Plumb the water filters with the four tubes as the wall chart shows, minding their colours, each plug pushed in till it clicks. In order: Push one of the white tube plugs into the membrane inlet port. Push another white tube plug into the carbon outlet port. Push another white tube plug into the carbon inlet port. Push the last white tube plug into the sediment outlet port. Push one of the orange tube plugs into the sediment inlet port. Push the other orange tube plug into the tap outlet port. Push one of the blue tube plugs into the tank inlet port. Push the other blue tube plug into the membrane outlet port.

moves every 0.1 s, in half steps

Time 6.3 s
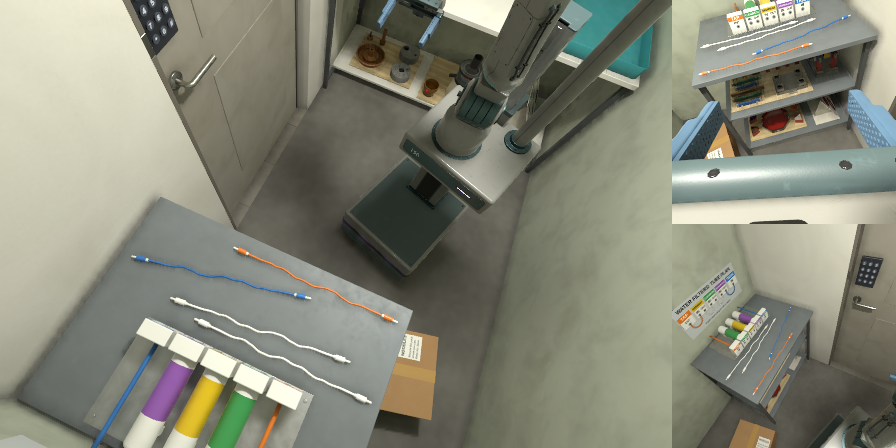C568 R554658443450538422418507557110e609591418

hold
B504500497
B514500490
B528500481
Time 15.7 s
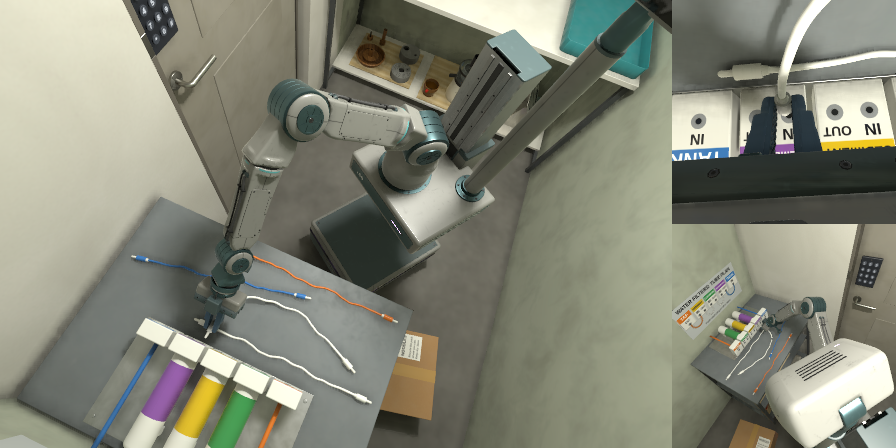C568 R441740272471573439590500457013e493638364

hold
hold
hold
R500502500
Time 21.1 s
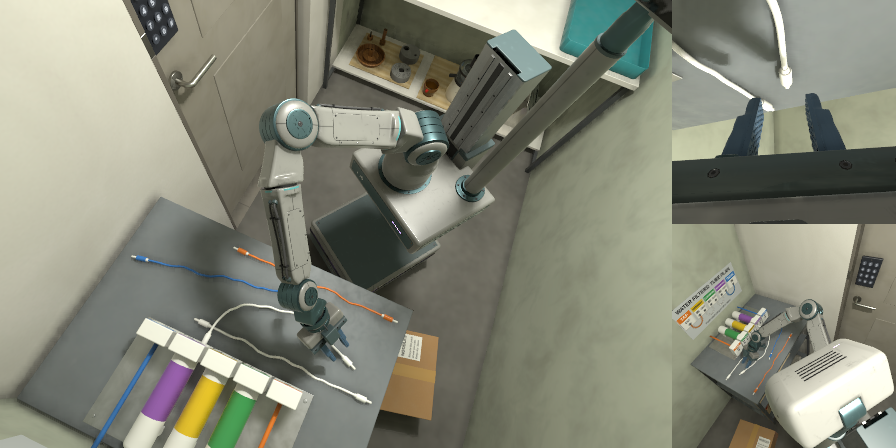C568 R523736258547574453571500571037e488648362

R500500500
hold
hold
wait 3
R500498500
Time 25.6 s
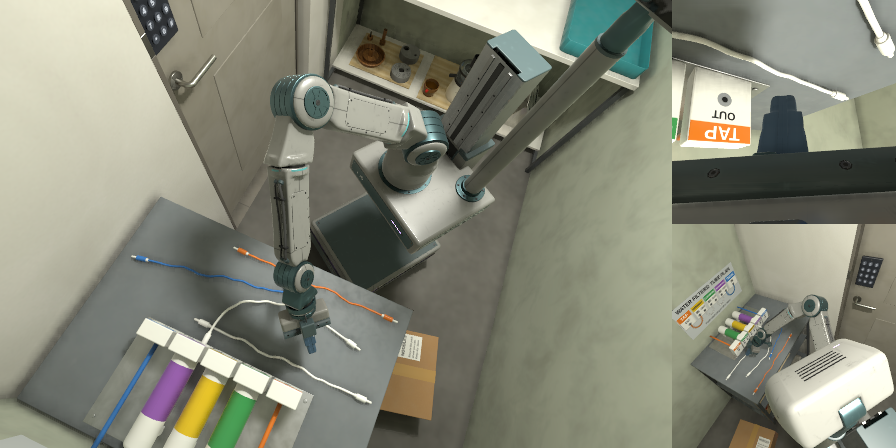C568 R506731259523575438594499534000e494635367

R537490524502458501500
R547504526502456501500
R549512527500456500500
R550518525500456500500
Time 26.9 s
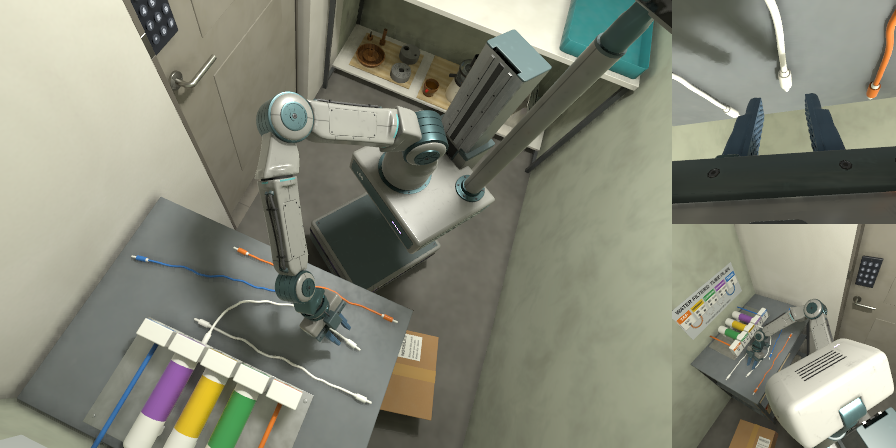C568 R525737268554575462558500581036e486650367

R528532482
R530540479
R524538482
R518530489
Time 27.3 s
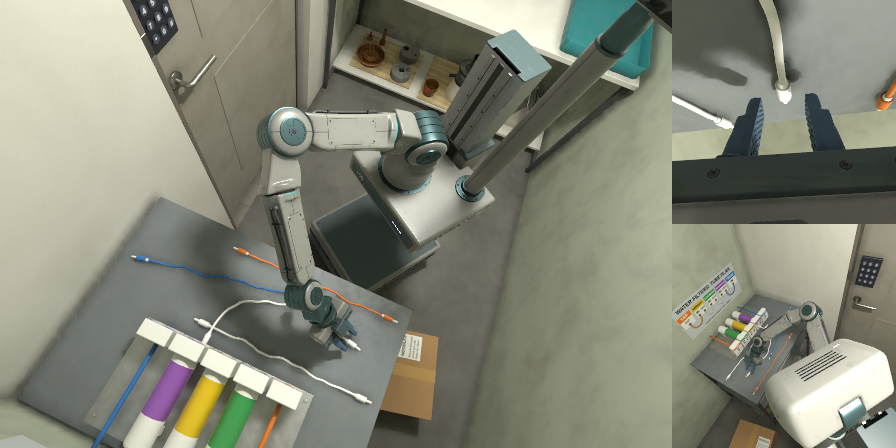C568 R531744264554575462557500582036e486655361

R512524493
R506514496500500500500
hold
hold
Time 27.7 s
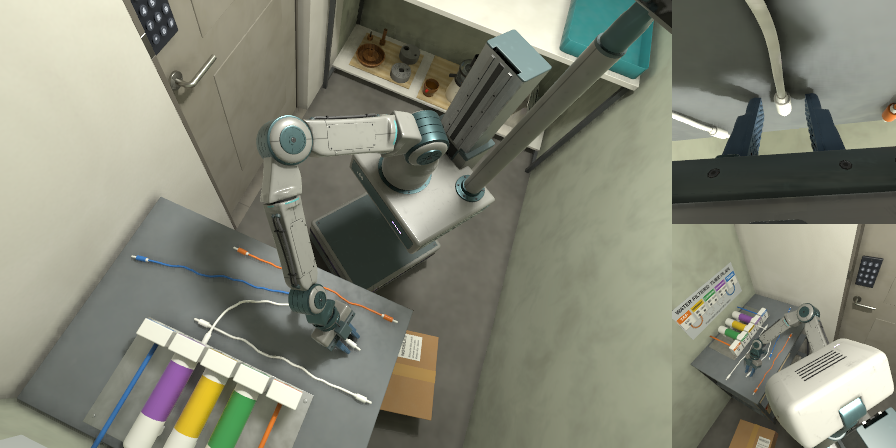C568 R533748263555575462557500582036e486657359

R500498500500500500464
hold
R500500500
hold
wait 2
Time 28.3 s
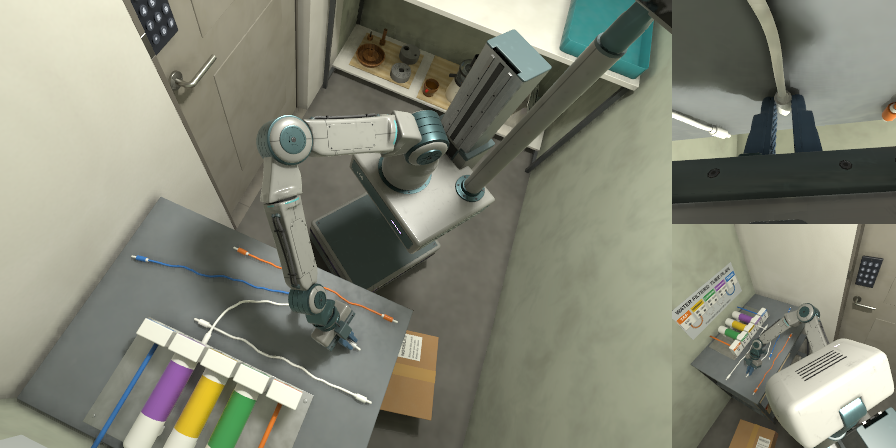C568 R533748263555575462557500582013e486657359

R487472500500506500500
R471448502500514500500
R456446504500528500500
R446460503500542500500
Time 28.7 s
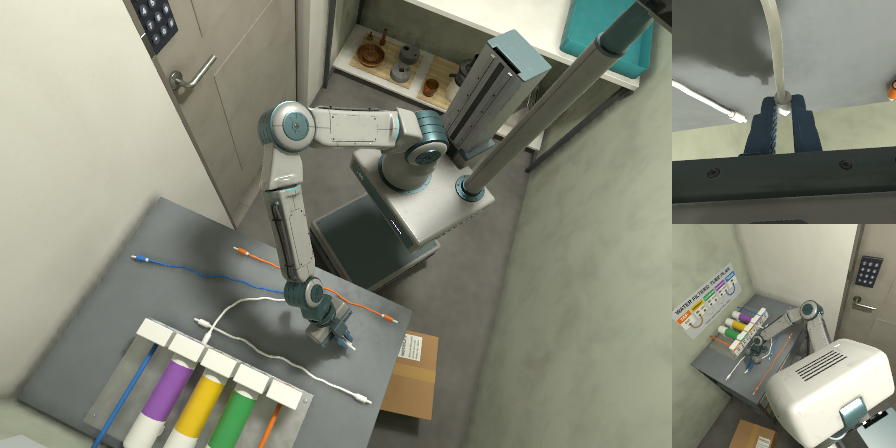C568 R527739263550575456566500575013e488649364

R435470503500548500500
R428478504500548500500
R422484501500550500500
R418488501500550500500
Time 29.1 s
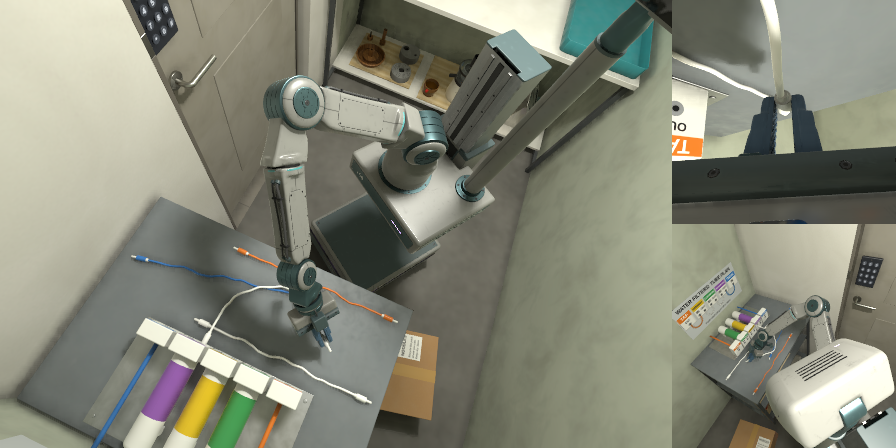C568 R512735263531575442589499546013e492639369

R416492501500550500500
R416496501499550502500
R418502497499550502500
R420506496500548500500
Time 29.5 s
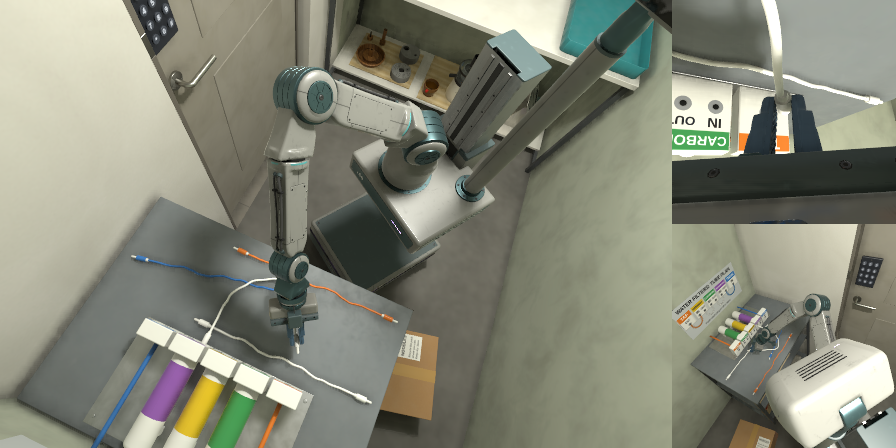C568 R494734263507575435599500510013e497631367

R423510495500548500500
R428510493500550500500
R439514489499548502500
R446518484501544503500
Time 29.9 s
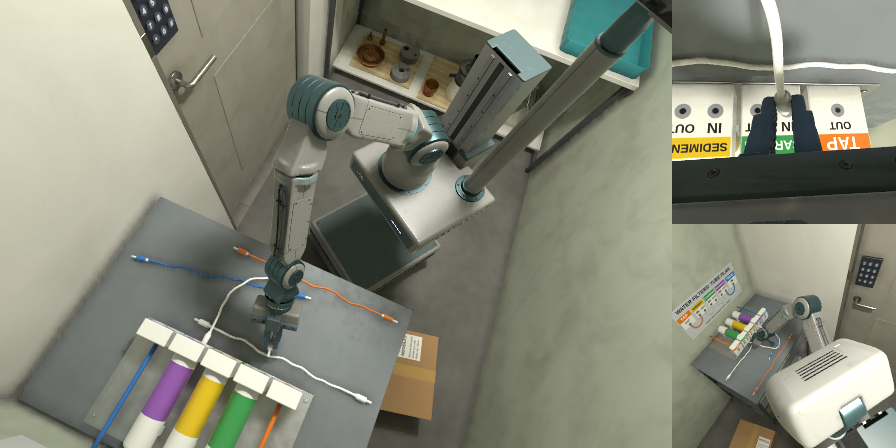C568 R478737261484575436597499474013e504627356

R457520482502530501500
R474518481500516500500
R487512490
hold
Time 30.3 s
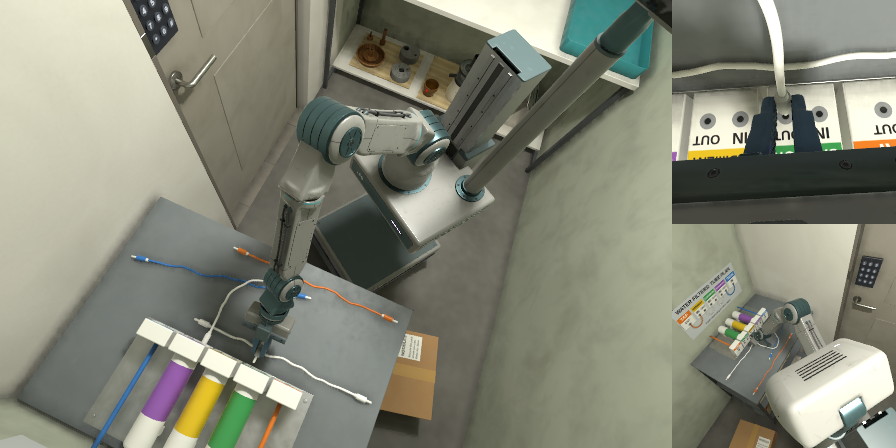C568 R472741258474575440592500460013e508628346

hold
R502502501
hold
hold
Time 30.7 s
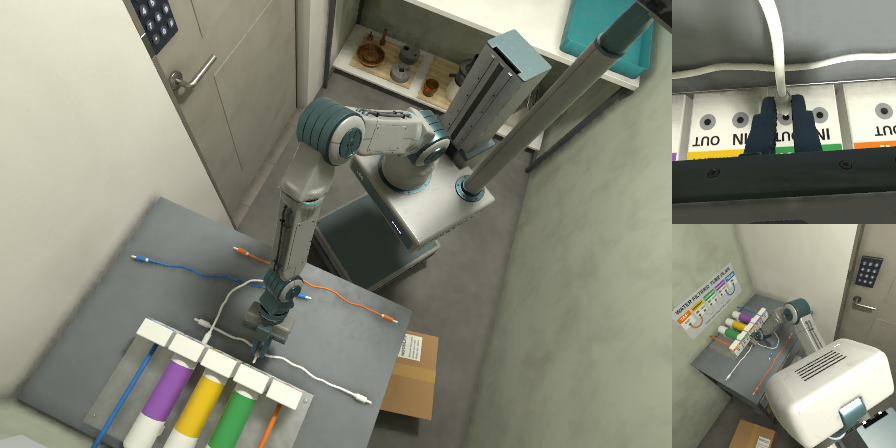C568 R472741258474575440592500460013e508629346

hold
R498500495
R494498489500502500500
R493498486
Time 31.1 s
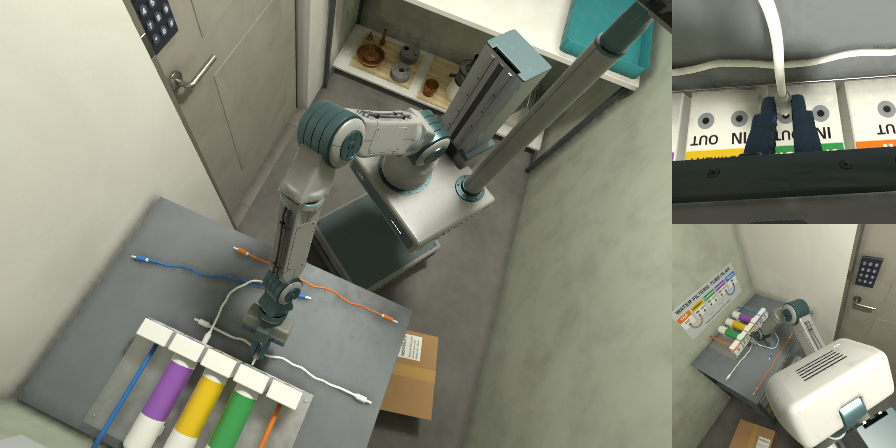C568 R471741256474576440591500460013e509629345

R494500489
R493500488
R492498483
R489500477
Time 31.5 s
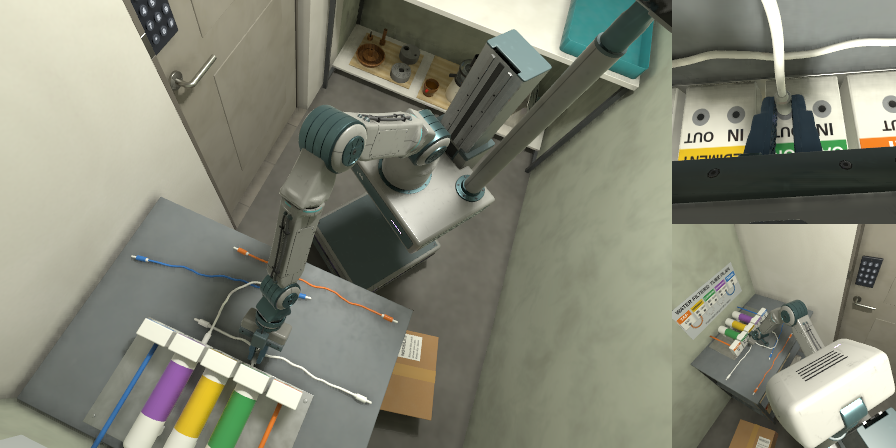C568 R470741253474576440591500459013e509630343

R490502478
R488500474
R485500471
R486500474
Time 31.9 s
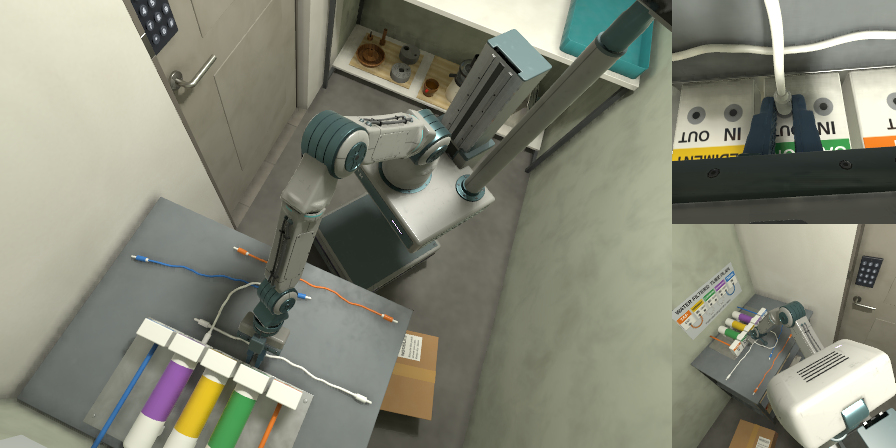C568 R469741251474577441591499459013e510631340

R491500482
R499500497
R503500508
R505500509
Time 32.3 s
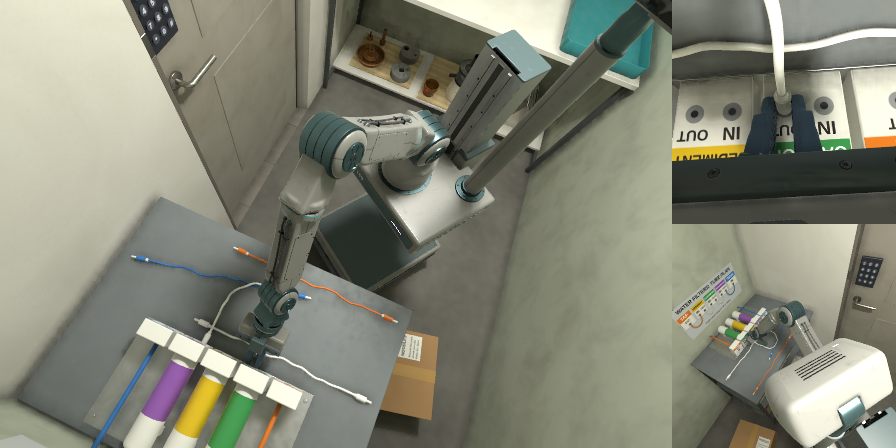C568 R469741251473575440591500459013e509631341

R505500509
hold
hold
R502500505
R500500500503500499514
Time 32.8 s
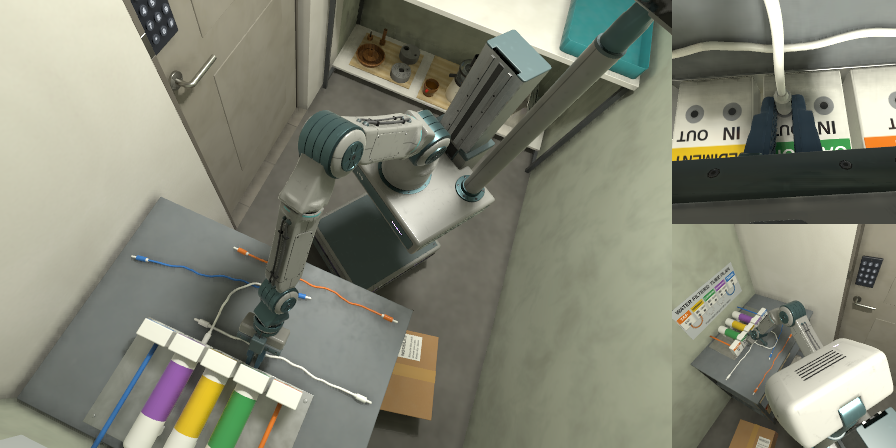C568 R469741251473575440591500459013e509631341

hold
R500500500500500500500
R500500500
R504496502
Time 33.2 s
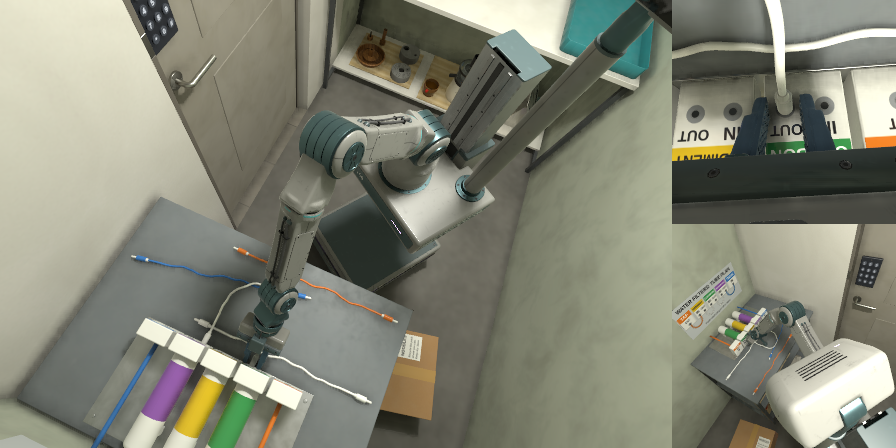C568 R469741251473576440591500459027e509631341

R522474510501496498500
R540452519503488499500
R554454512507472499500
R560472499510456498500
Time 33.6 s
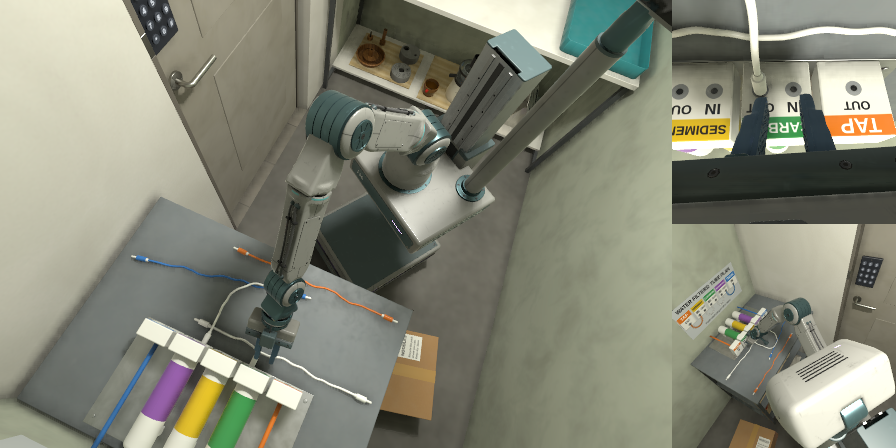C568 R478732253483578440596500473027e512625346

R561484487511448496500
R563488483510444498503
R568492477507444499500
R573500472504446500500
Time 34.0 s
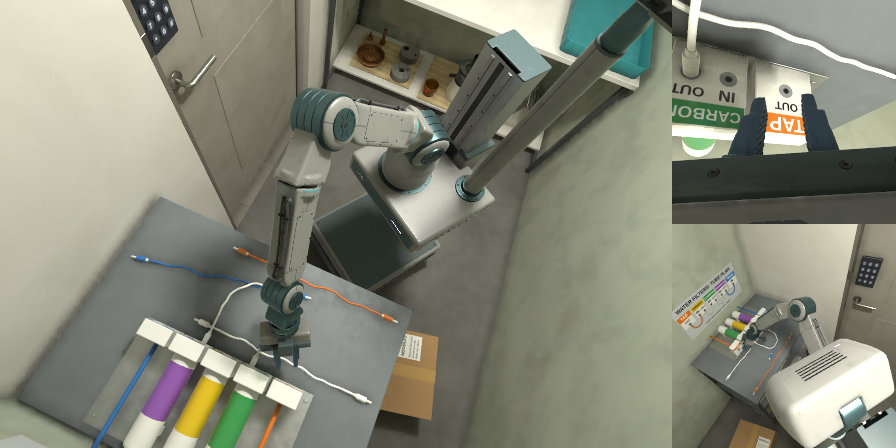C568 R493730250508581442599500514030e505628352

R573502470503446499500
R574504468503446499504e478540481
R573508466498446499500e479546475
R573510466495446497500
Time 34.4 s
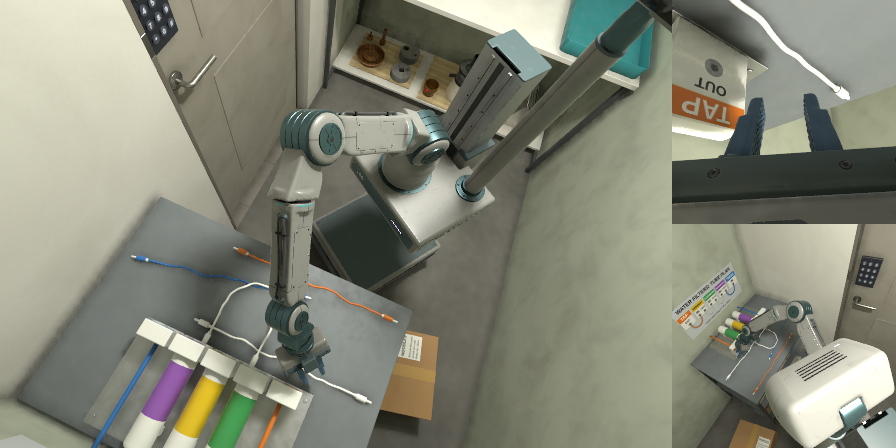C568 R507731244528581449588499548034e500637348

R568512468495446496500
R563512470494446493500
R560512471493448492500
R554514474492450489503
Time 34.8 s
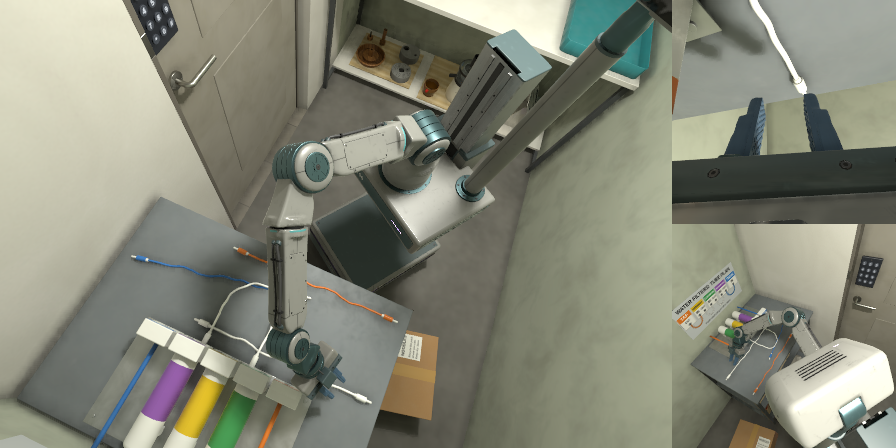C568 R522733237553577463558499581036e496651341

R551518475493458490500
R546522477497468492500
R528514487497482496500
hold
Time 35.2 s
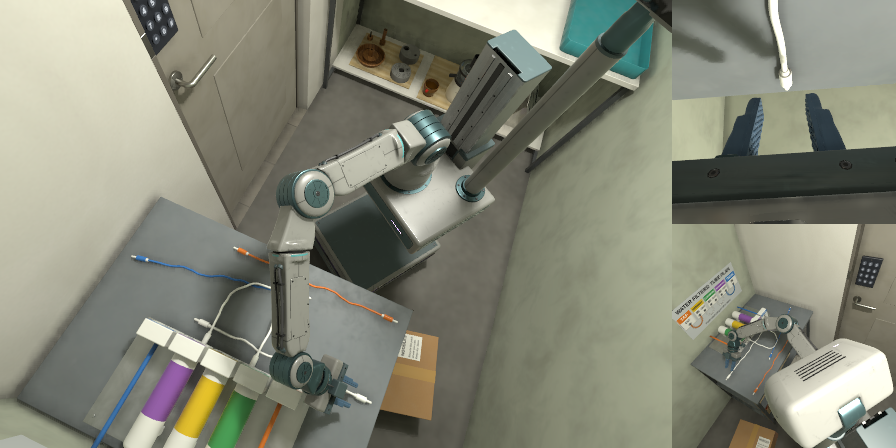C568 R530737233563573473540499592037e498663332

R499498502500500500500
hold
hold
R516516494
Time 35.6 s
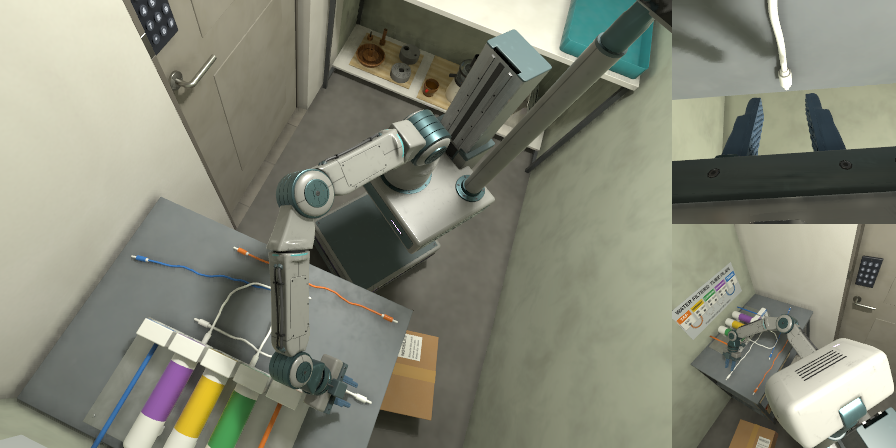C568 R530737233563573473541499591037e498663332

R532532488
R537540486
R529538489
R521532492
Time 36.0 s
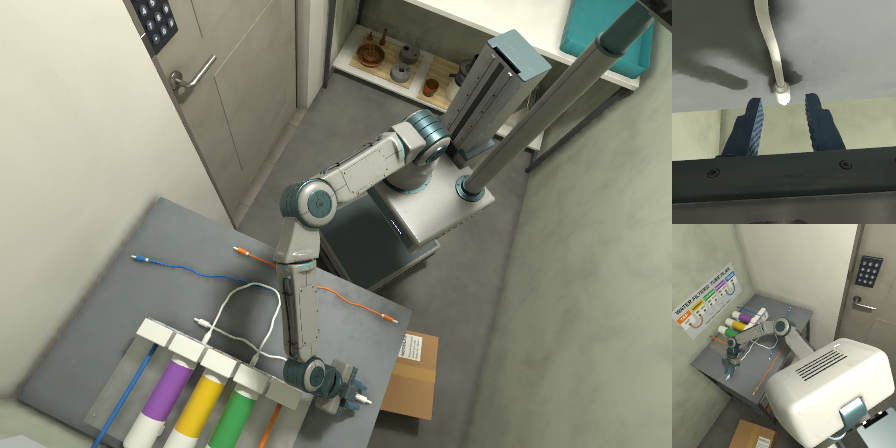C568 R538745231563573473540499591037e500667328

R512524493
R506512496
hold
R502500501
R500500500499498502463
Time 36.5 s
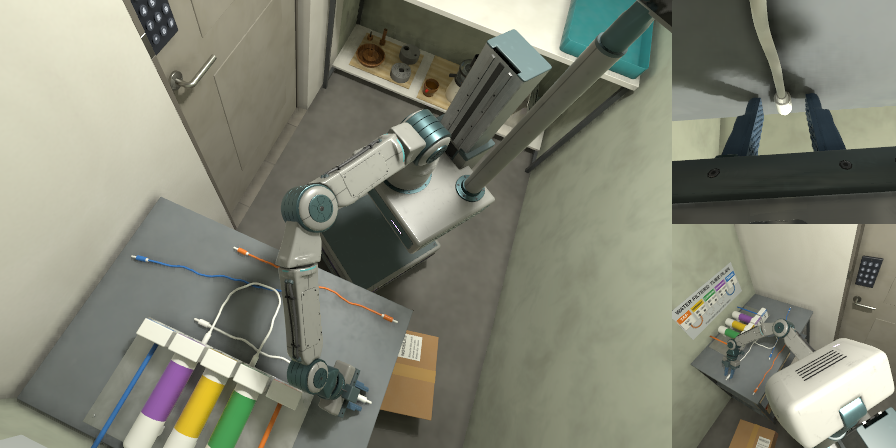C568 R539748230563573473541499591037e500669327

R500500500
R500500500500500500500
hold
hold
hold
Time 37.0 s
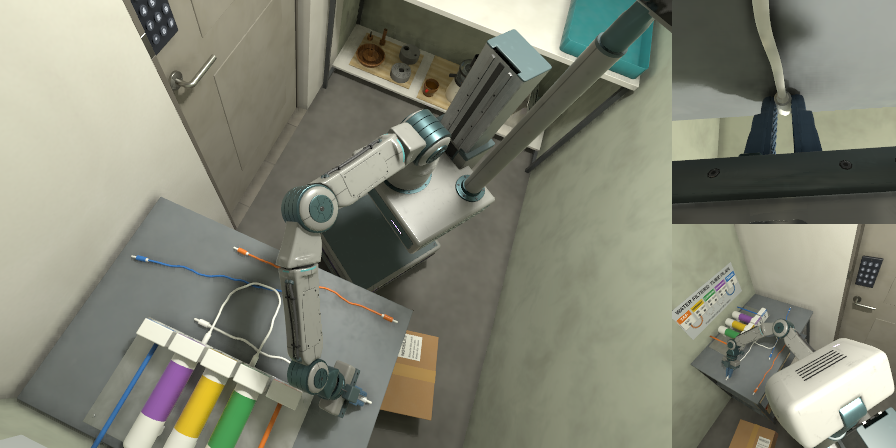C568 R539748230563573473540499592012e500669326

R485472508500508500500
R469444519501520503500
R456442528503534508500
R450460532507546510500
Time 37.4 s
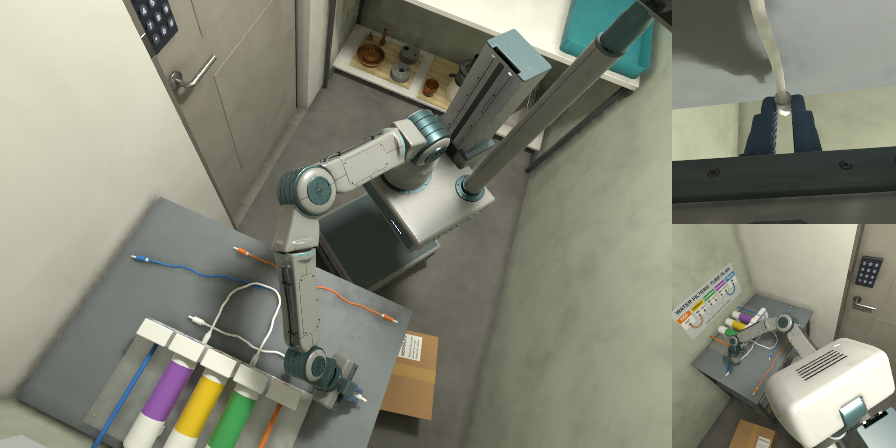C568 R533739233556575465553500585012e498658334

R443474533507552508500
R434478538506554507500
R428484541506554505500
R425488542505554503500
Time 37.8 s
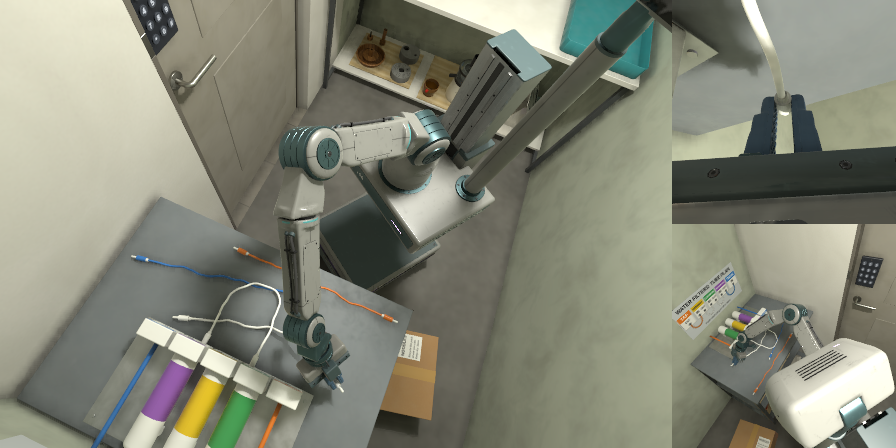C568 R519735241535580451582500557012e501640344

R423492541504554502500
R421496541502554501500
R422500539497554501500
R426504536496554500500
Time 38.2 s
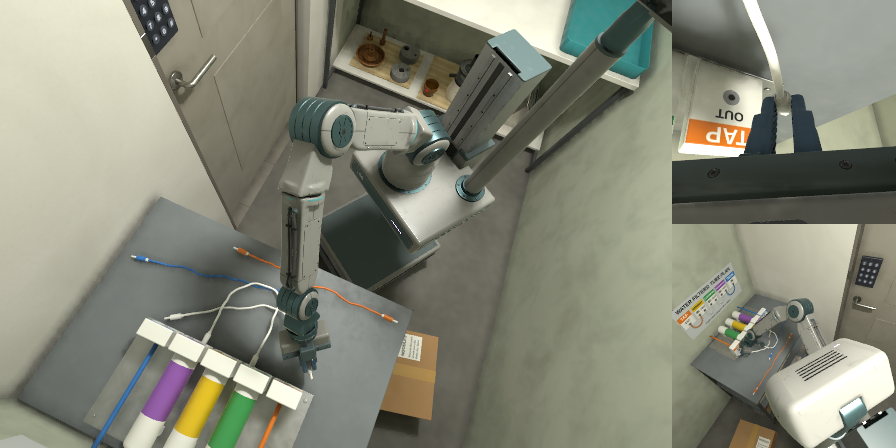C568 R502734249512581442598500519012e505629350

R430508531494554499500
R435512527491554500500
R440516520488554501500
R446518512489552504500
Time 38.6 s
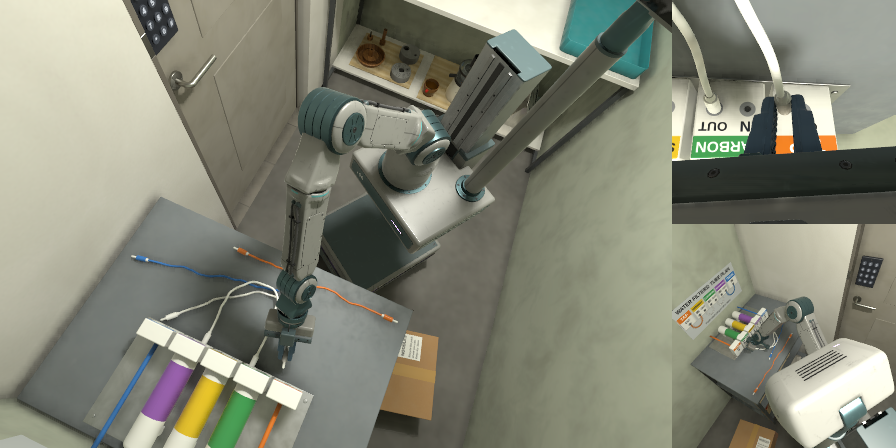C568 R487737255487577438598499479012e509625349

R455522501492538503500
R466522493496522503500
R480514495499510502500
R495504497499504502500
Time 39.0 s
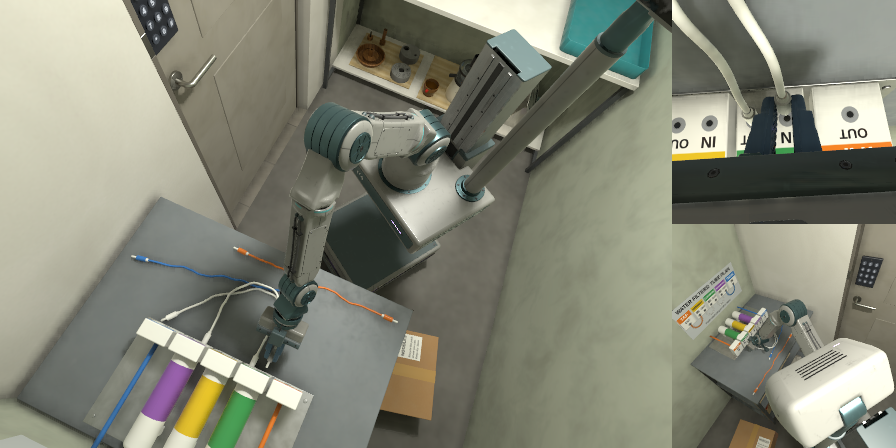C568 R480741254473575439592500460012e512627342

hold
hold
R497498492
R496496485
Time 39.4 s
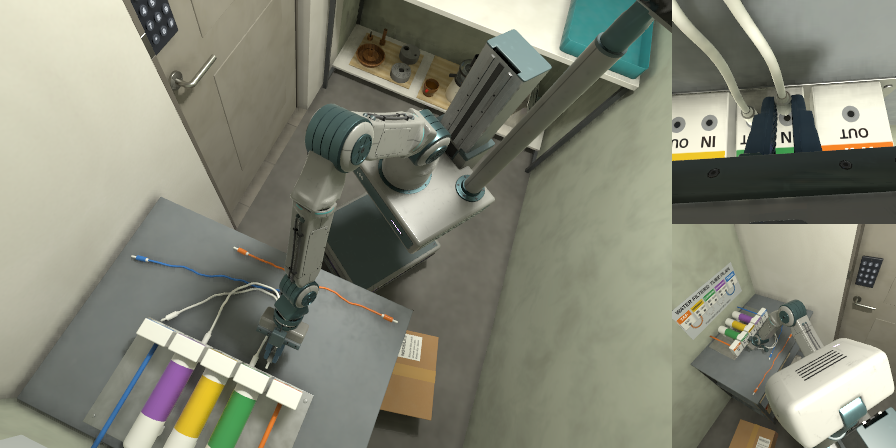C568 R480741254473574439591500459012e512627342

R494498484501500498500
R495500487
R493500486
R494500484
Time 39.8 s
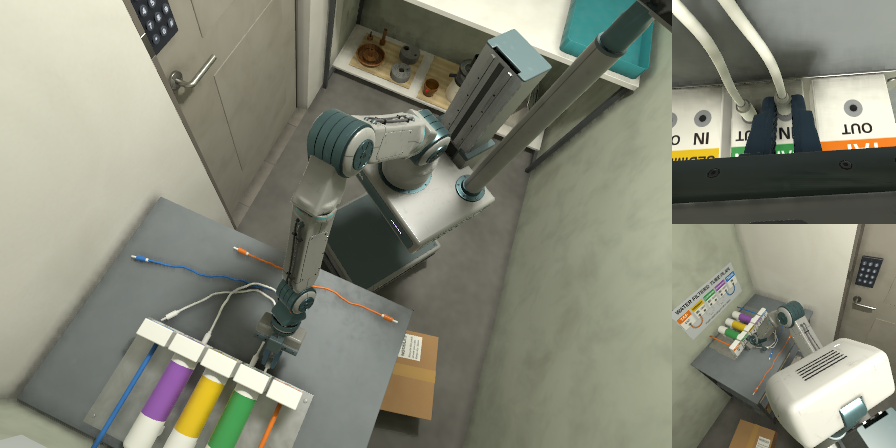C568 R479741251473575439591499459012e513628339

R491500481
R490500478
R489500477
R489502473
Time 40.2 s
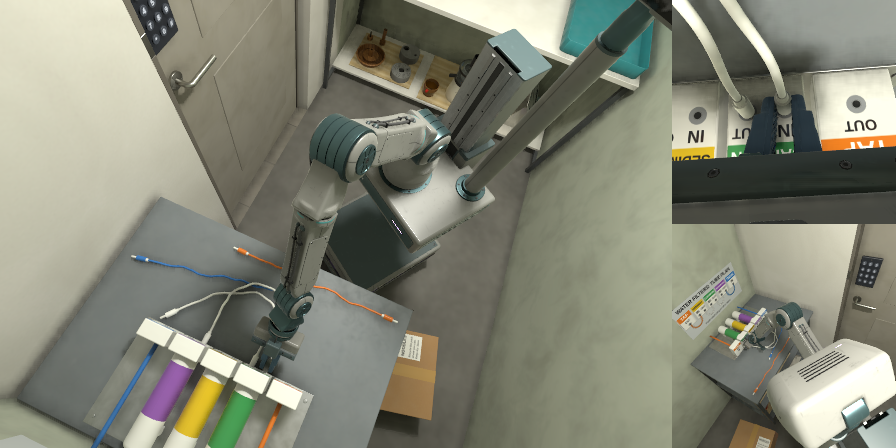C568 R477741248474575440591499459012e514629337

R490502478
R491500481
R497500492
R501500503
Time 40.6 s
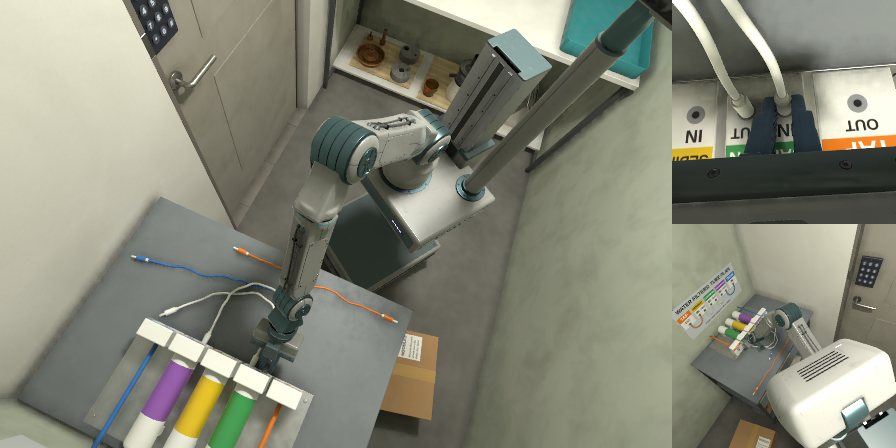C568 R477741248474576440591499459012e514629337

R502500505
R503500504497500501500
hold
hold
R502500501
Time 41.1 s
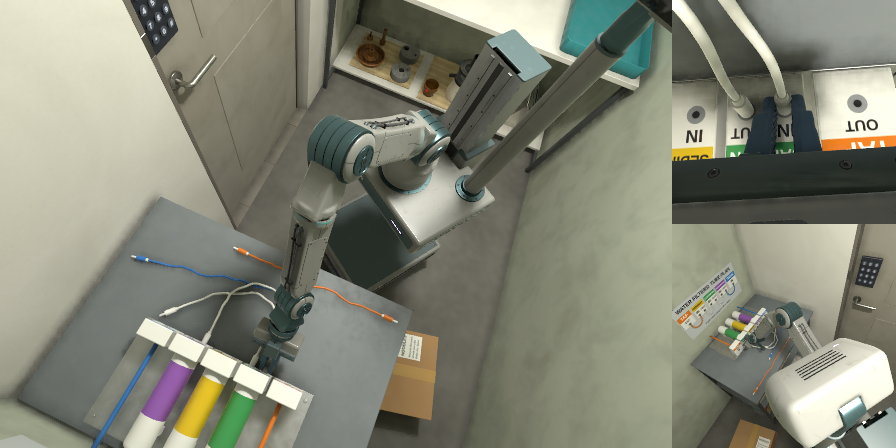C568 R477741248473574439591500459012e513629338

R501500498500500500515
hold
hold
hold
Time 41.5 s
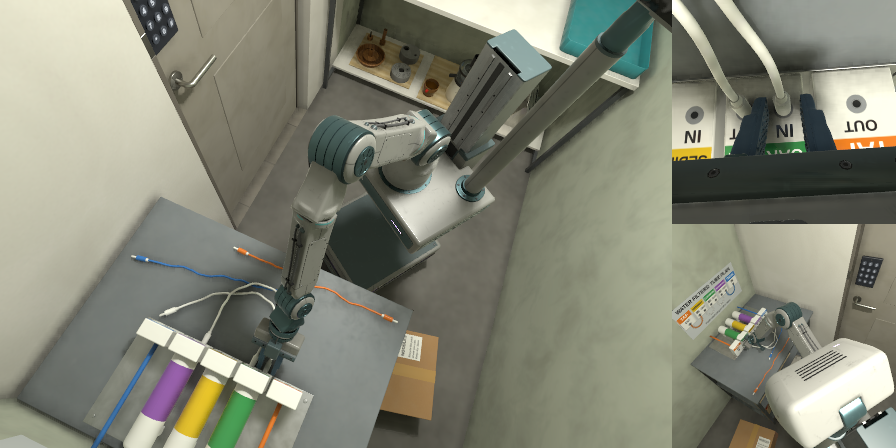C568 R478741248473574439591500459027e513629338

R500496504
R498476523
R492456545500504500500
R473452567498518499500
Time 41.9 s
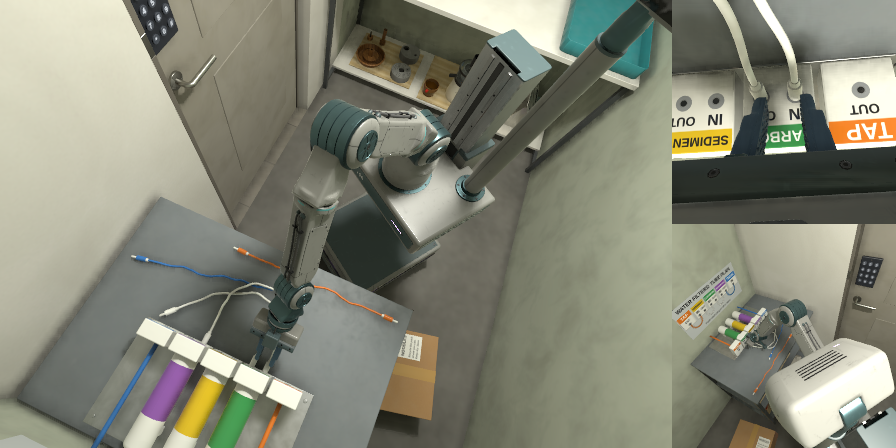C568 R476734254471574439590500456027e514625342

R454460576498532499500
R437472579500538500500
R431480578500538500503
R422488578500538500500
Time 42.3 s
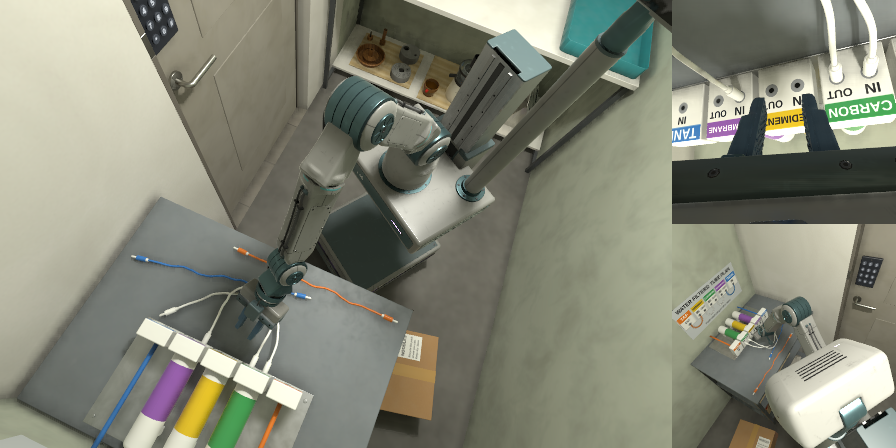C568 R462729271455574449574499433030e519617347

R421494576500538500500
R420496573499538502503
R418498572499538502506
R417502569499538502500
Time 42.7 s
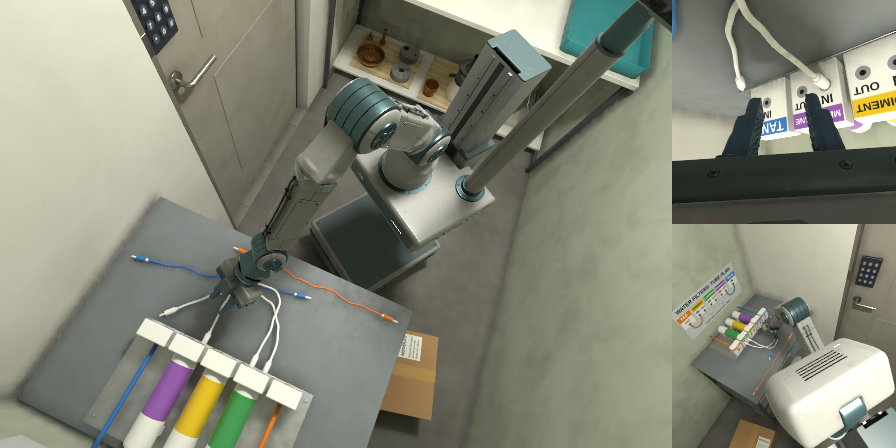C568 R444728287442573463553499415036e521617346

R416506567502540501500
R421512560502542501500
R430512551499540502500
R440516538499532502500
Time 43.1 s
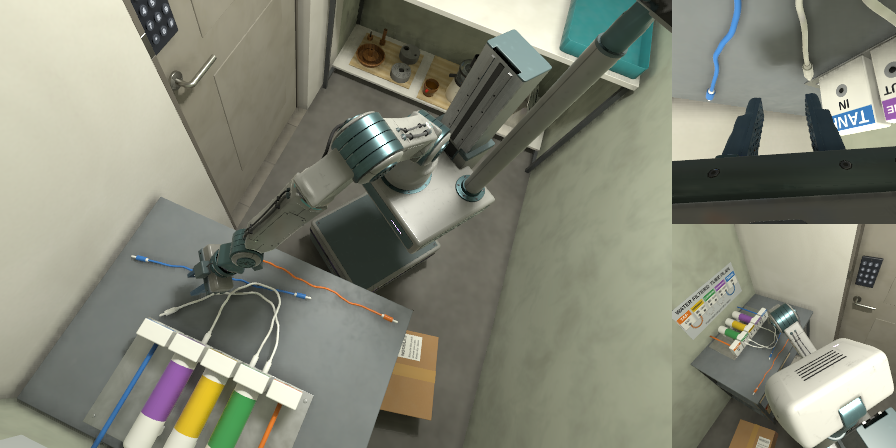C568 R427731299434573482526499403036e523623335

R451516526502522501500
R473512511502510501500
hold
hold
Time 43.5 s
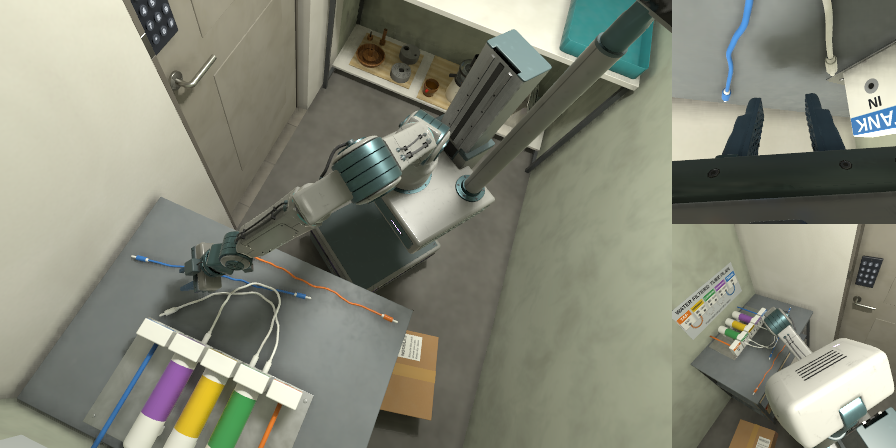C568 R422732301433573487519500402036e524629328

hold
hold
hold
R489510473500494500500
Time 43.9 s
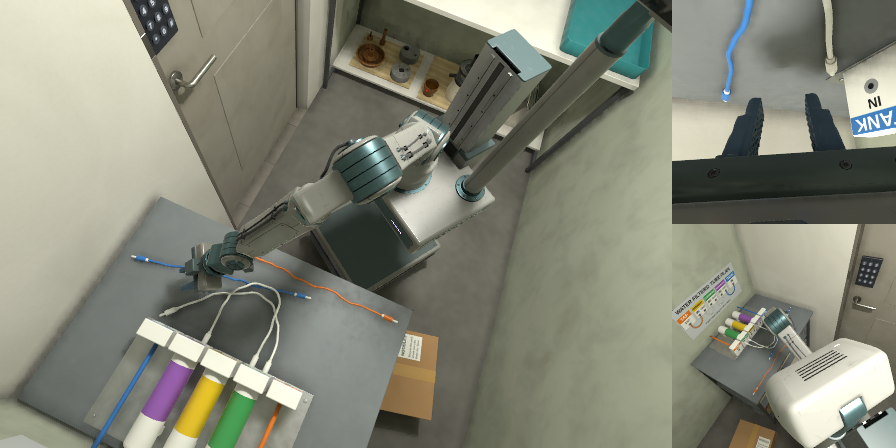C568 R422733300433573486520500402036e524629327

R476522442500484500500
R470538433502474501500
R466544440499468502500
R466546455499476502500
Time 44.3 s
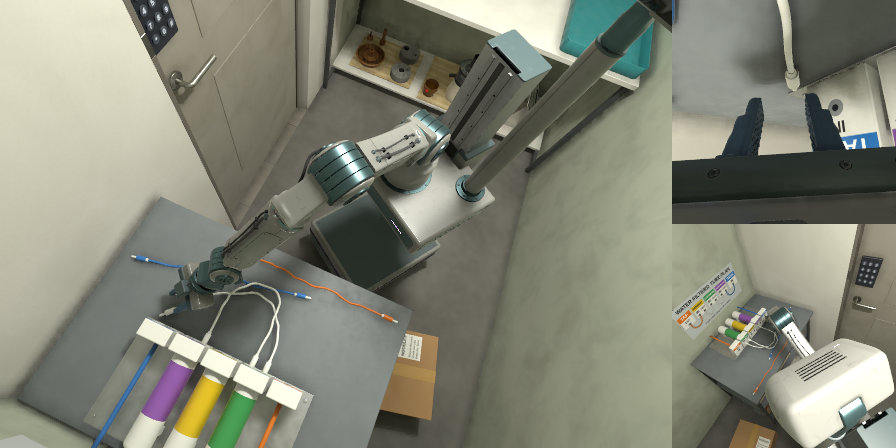C568 R415741287436572474538500407036e513637330

R468544470499486502500
R478542476
R482532492
R491518496
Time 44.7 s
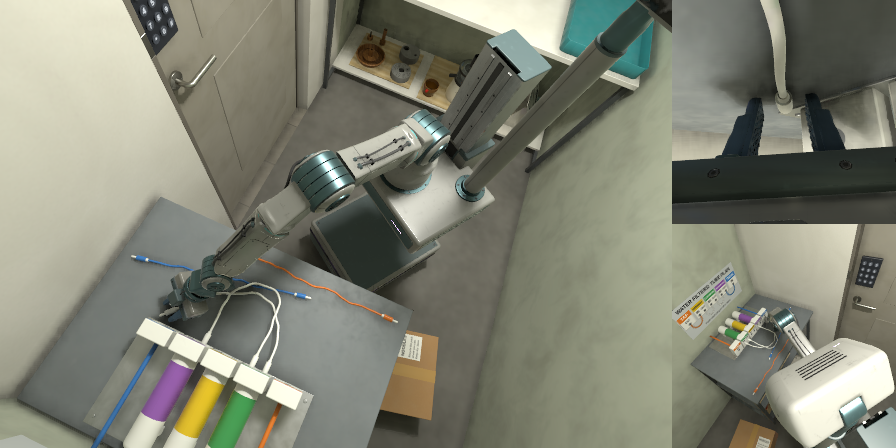C568 R411749283437572472541500409036e506646330

hold
hold
R500502500498500499464
hold
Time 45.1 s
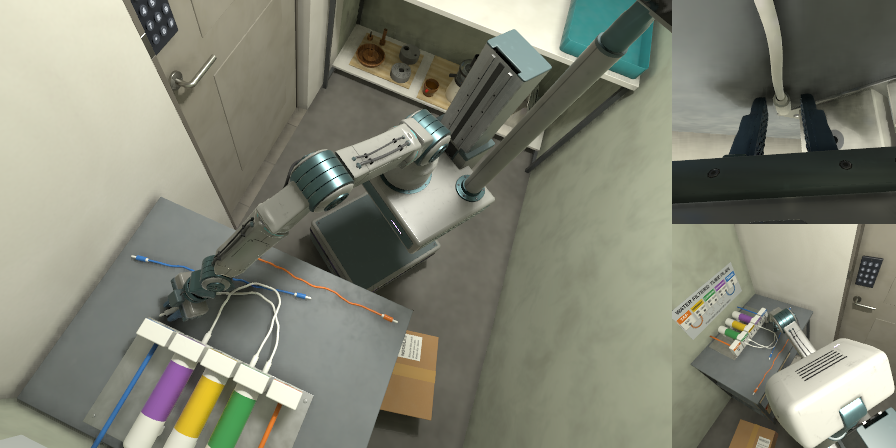C568 R411749283437572471541500409029e505647331

hold
hold
hold
hold
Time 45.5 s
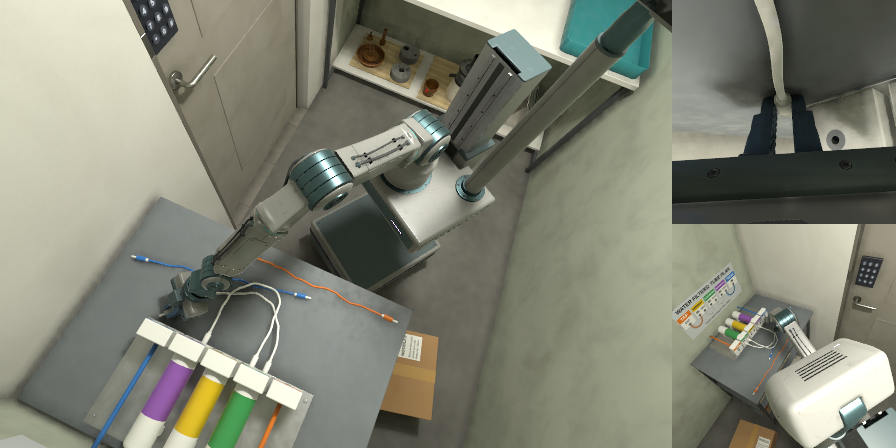C568 R411749283437572471541499409013e505647331

R512468503500494500500
R529440509502486501500
R556430513500472500500
R583446506501456498500
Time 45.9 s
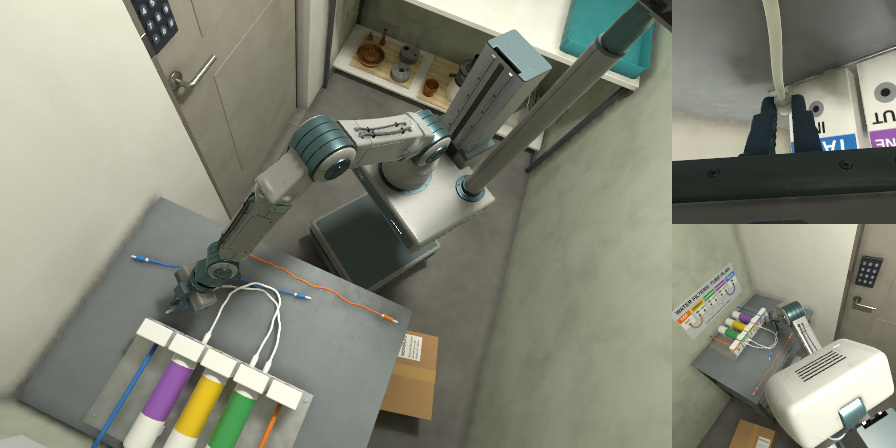C568 R420738285442572462555500416013e505636342

R598462488500450500500
R607480470500452500500
R603498453500454500500
R593510446500458500500
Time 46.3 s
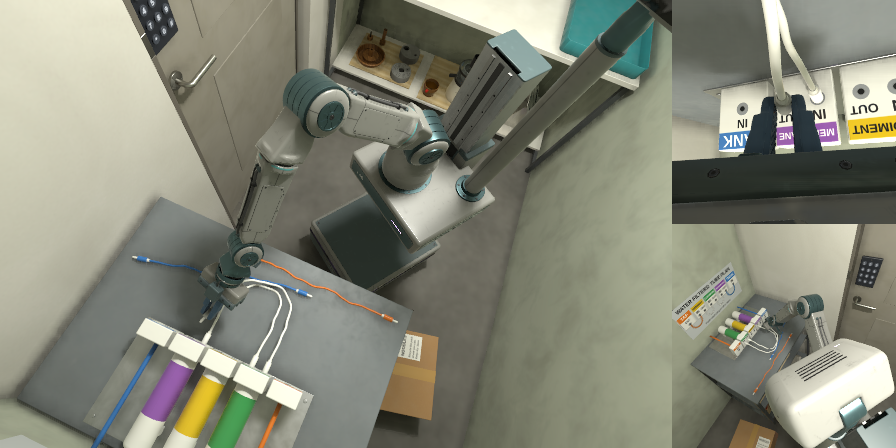C568 R442735279458572445580501440013e501628360

R575520444498462499500
R555524444498468499500
R529524452500478500500
R512522464500488500500
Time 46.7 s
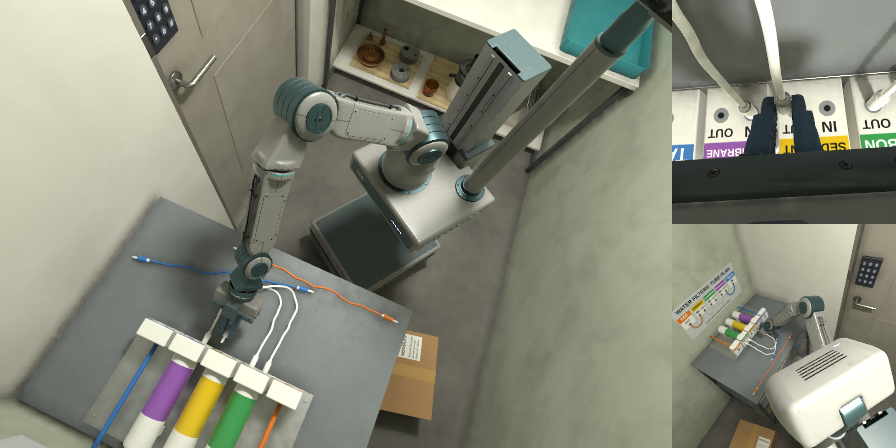C568 R452740268470572437590500457013e497634361

R505516480
hold
hold
hold
R499498493
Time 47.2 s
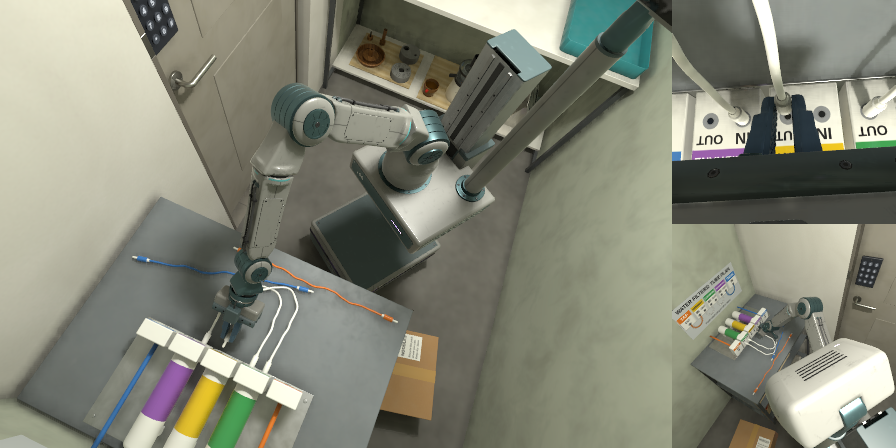C568 R452741266471571436591500458013e496636360

R497496488498500499500
R496498485
R493498488
R493500486
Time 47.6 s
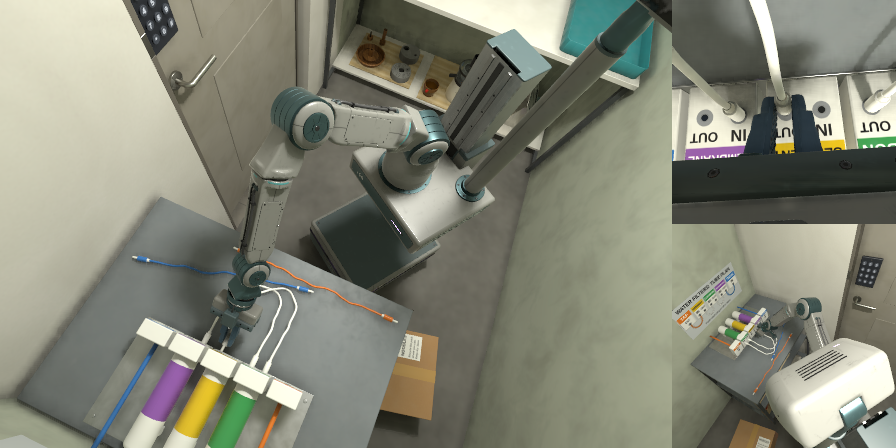C568 R451741263471571436591499458013e496637358

R494500484
R491498482
R490498480
R490498478
